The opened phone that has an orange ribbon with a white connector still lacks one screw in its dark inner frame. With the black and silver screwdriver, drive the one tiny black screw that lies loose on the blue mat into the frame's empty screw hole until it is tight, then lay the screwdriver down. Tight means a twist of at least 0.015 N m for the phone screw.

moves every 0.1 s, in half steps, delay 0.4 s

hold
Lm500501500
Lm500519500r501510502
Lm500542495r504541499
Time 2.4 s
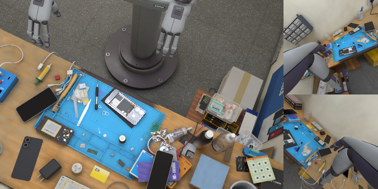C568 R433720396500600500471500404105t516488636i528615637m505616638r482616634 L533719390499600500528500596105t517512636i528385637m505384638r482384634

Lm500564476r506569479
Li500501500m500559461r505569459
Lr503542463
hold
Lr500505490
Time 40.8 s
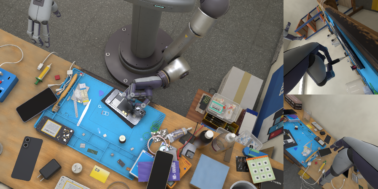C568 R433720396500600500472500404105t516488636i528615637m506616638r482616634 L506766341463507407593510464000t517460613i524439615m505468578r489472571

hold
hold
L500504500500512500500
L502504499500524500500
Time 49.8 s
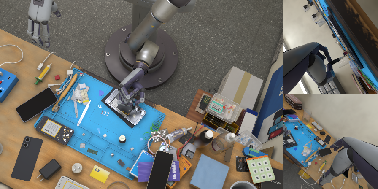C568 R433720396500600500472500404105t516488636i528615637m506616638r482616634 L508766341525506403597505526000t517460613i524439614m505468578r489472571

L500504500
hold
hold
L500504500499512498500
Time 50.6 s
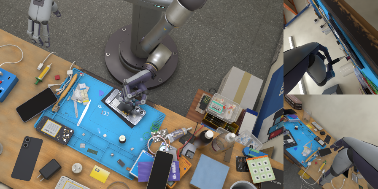C568 R433720396500600500472500404105t516488636i528615637m505616638r482616634 L507766341506506400600505506000t517460613i524439614m506468578r489472571

L503502501502540499500
L503502501500538500500
L503502501500536500500
L503504501500534500500
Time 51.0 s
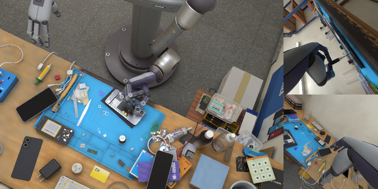C568 R433720396500600500472500404105t516488636i528615637m506616638r482616634 L507766341488505401599505488000t517460613i524439614m506468578r489472571

L502502499500530500500
L500502500500530500500
L503504501500528500500
L503504501500524500500
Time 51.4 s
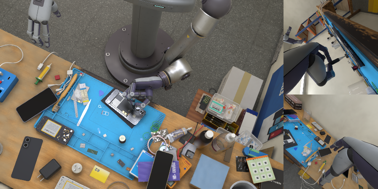C568 R433720396500600500472500404105t516488636i528615637m505616638r482616634 L506766342459505409591505459000t517460613i524440614m506468578r489472571

L500502500500520500500
L500502500500514500500
hold
hold
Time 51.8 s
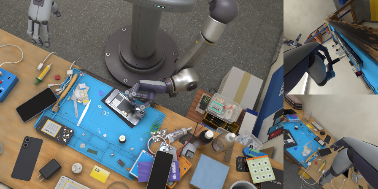C568 R433720396500600500472500404105t516488636i528615637m506616638r482616634 L505767342441506420580504441000t518460613i524440614m505468578r489472571

hold
L500498500
L500492500500498500500
L499490498500490500500
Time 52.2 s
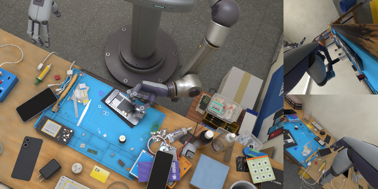C568 R433720396500600500472500404105t516488636i528615637m505616638r482616634 L505767342433506426574504433000t518460613i524440614m506468578r489472571

L498490496500482500500
L499494498500478500500
L500498500500474500500
L498498501500460500500
L496498500500444500500
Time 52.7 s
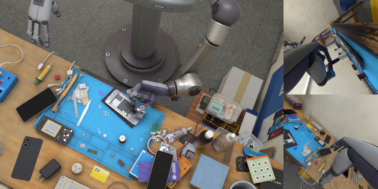C568 R433720396500600500472500404105t516488636i528615637m506616638r482616634 L505766342434506425575504434000t518460613i524440614m505468578r489472571

L496502502500436500500
L500502500500434500500
L498502501499434498500
L497500499499434498500
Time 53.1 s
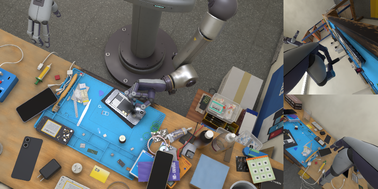C568 R433720396500600500472500404105t516488636i528615637m505616638r482616634 L506765341449506414586505449000t518460613i524440614m505468578r489472571

L497498499500432500500
L497498499500432500500
L496500500500434500500
L496500500500436500500
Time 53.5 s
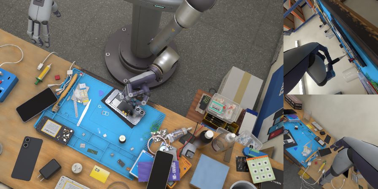C568 R433720396500600500472500404105t516488636i528615637m505616638r482616634 L507765341497505400600505498000t518460613i524440614m505468578r489472571

L496502500501442502500
L496504500501452502500
L497504499500472500500
L498502501
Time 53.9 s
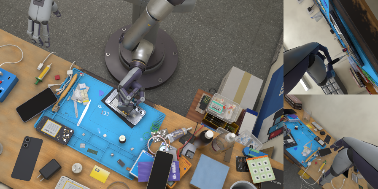C568 R433720396500600500472500404105t516488636i528615637m505616638r482616634 L509765341544505411589505545000t518460613i524440614m505468578r489472571

hold
hold
hold
hold
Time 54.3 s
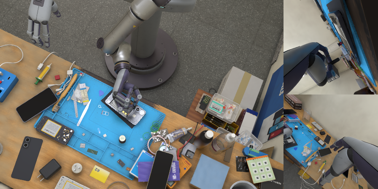C568 R433720396500600500472500404105t516488636i528615637m505616638r482616634 L510766342571506429570505571000t518460613i524440614m506468578r489472571

L499502498
hold
L500504500
L500504500
L500506500
hold
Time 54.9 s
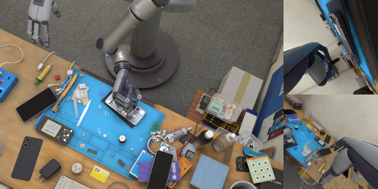C568 R433720396500600500472500404105t516488636i528615637m506616638r482616634 L510766342572506431569505572000t518460613i524440614m506468578r489472571

hold
hold
L501504502500506500500
L501504502500512500500
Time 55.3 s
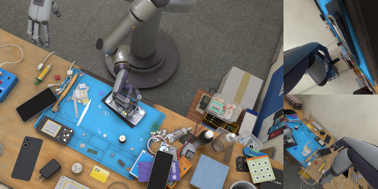C568 R433720396500600500472500404105t516488636i528615637m506616638r482616634 L510766342572506431569505572000t518460613i524440614m506468578r489472571

L503504501500520500500
L503504501500526500500
L501504502502528499500
L501504502502528499500
L503504501500528500500
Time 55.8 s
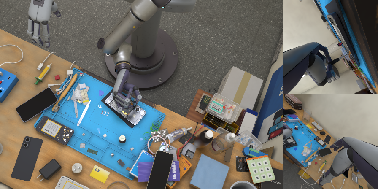C568 R433720396500600500472500404105t516488636i528615637m506616638r482616634 L510766342569506428572506569000t517460613i524440614m505468578r489472571

L501504502500528500500
L501504502500528500500
L501504502499530498500
L503504501499530498500
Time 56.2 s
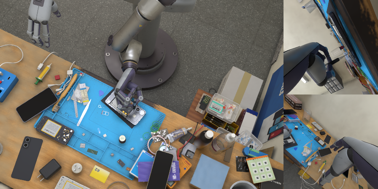C568 R433720396500600500472500404105t516488636i528615637m505616638r482616634 L509766341553506416584505554000t518460613i524440614m506468578r489472571

L503504501502528499500
L501504502502528499500
L501504502500528500500
L501504502500526500500
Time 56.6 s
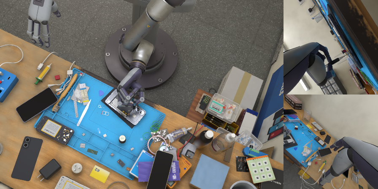C568 R433720396500600500472500404105t516488636i528615637m505616638r482616634 L509766341535505407593506535000t518460613i524440614m506468578r489472571

L501504502500522500500
hold
hold
L500504500502502499500
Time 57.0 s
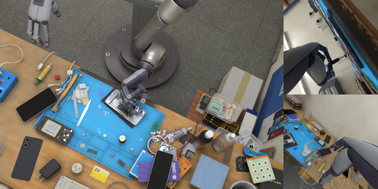C568 R433720396500600500472500404105t516488636i528615637m505616638r482616634 L508766341516506401599505516000t518460613i524440614m506468578r489472571

hold
hold
L500504500500506500500
L500504500500514500500
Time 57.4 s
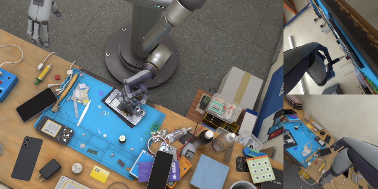C568 R433720396500600500472500404105t516488636i528615637m505616638r482616634 L508766341506505400600505507000t518460613i524440614m506468578r489472571

L501504502500522500500
L501504502500526500500
L503504501500528500500
L502504499500528500500
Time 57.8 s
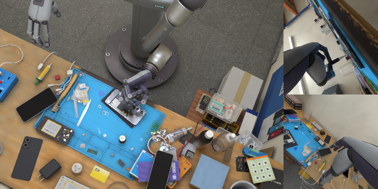C568 R433720396500600500472500404105t516488636i528615637m506616638r482616634 L508766341504506400600505505000t518460613i524440614m506468578r489472571

L500504500500528500500
L501504502500530500500
L503504501499528498500
L502504499499528498500
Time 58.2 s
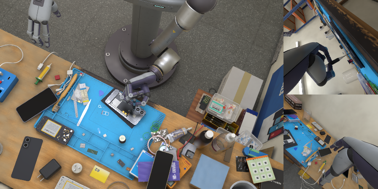C568 R433720396500600500472500404105t516488636i528615637m506616638r482616634 L507766341490506401599505490000t517460613i524439614m506468578r489472571

L500504500502528499500
L503504501502526499500
L503504501500524500500
L500504500500526500500
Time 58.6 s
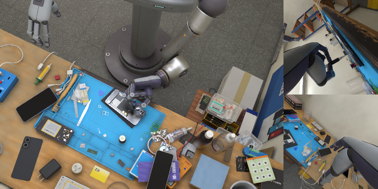C568 R433720396500600500472500404105t516488636i528615637m506616638r482616634 L507766341468505406595505468000t517460613i524439614m506468578r489472571

L500504500500526500500
L503504501500524500500
L501504502500520500500
L500504500500518500500
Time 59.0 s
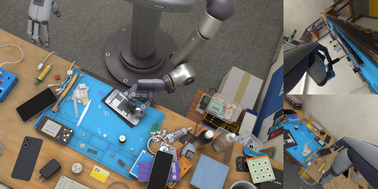C568 R433720396500600500472500404105t516488636i528615637m506616638r482616634 L506766341451506413587505451000t517460613i524439614m506468578r489472571

hold
L501504502500504500500
hold
hold
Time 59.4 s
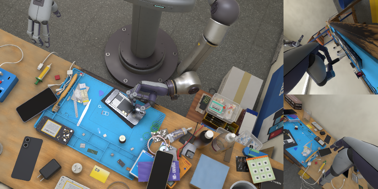C568 R433720396500600500472500404105t516488636i528615637m505616638r482616634 L506766342437506423577505437000t517460613i524440614m506468578r489472571

L500498500
L500494500500498500500
L498492501498490501500
L498492501498482501500
